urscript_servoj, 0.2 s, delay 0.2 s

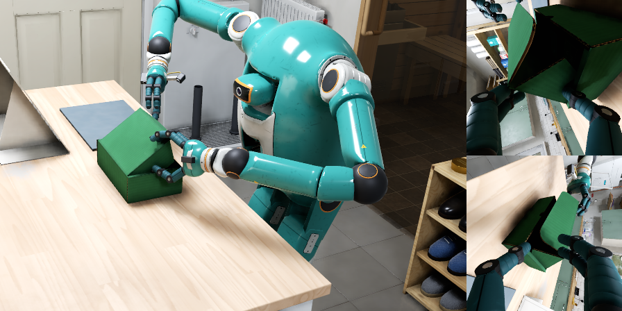R joints 56 90 -56 137 86 -17 3, 391 -119 138, 39 77 -49, 30 40 87, 42, tips 0 -30 145, 12 29 147, -12 29 147. L joints 36 68 -38 119 105 -14 -55, 476 104 121, 49 -85 -21, 15 32 -94, 58, tips 0 37 145, 12 -37 147, -12 -39 147. Torso joints 477. Base. Camera 1114 1518 900, -47 -77 -44, -87 49 7
servoj([0.9735, 1.5775, -0.9824, 2.3974, 1.4942, -0.3037, 0.0536]) # right
rq_move(169) # right
set_thumb([0.000, -0.030, 0.145]) # right
set_index([0.012, 0.029, 0.147]) # right
set_middle([-0.012, 0.029, 0.147]) # right
servoj([0.6259, 1.1782, -0.6628, 2.0740, 1.8355, -0.2483, -0.9634]) # left
rq_move(138) # left
set_thumb([0.000, 0.037, 0.145]) # left
set_index([0.012, -0.037, 0.147]) # left
set_middle([-0.012, -0.039, 0.147]) # left
set_torso([0.477])
set_base([0.000, 0.000, 0.0000])

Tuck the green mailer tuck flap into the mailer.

servoj([0.9304, 1.2970, -0.8823, 2.4385, 1.0117, -0.5581, 0.4920]) # right
servoj([0.6190, 1.1657, -0.6648, 2.0619, 1.8402, -0.2605, -0.9772]) # left
rq_move(80) # left
set_thumb([0.000, 0.065, 0.143]) # left
set_index([0.012, -0.037, 0.146]) # left
set_middle([-0.012, -0.039, 0.146]) # left
set_torso([0.476])
set_base([0.000, 0.000, 0.0002])
